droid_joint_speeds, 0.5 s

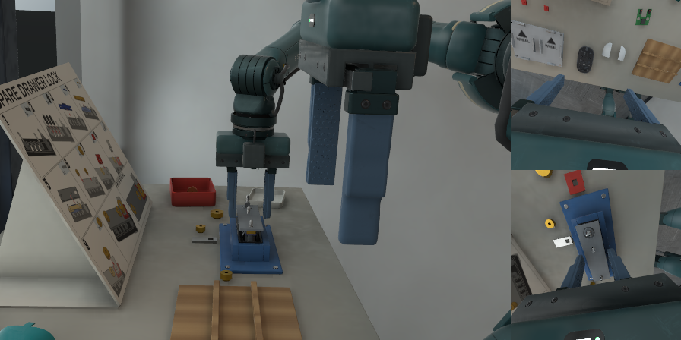R joints 100 42 -111 103 -86 74 -31, 456 -184 66, 0 1 -100, -100 0 0, 43. L joints -30 128 35 99 121 -84 28, 438 342 253, 0 0 -100, 0 -100 0, 110. Torso joints 343. Base. Camera 521 709 360, -8 -97 -25, -100 7 5

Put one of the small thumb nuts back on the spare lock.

[0.07, -0.20, 0.11, -0.13, 0.13, 0.13, 0.14, 0.61, 0.00, 0.00, 0.00, 0.00, 0.00, 0.00, 0.00, 0.00, 0.000, 0.000, 0.000, 0.000]
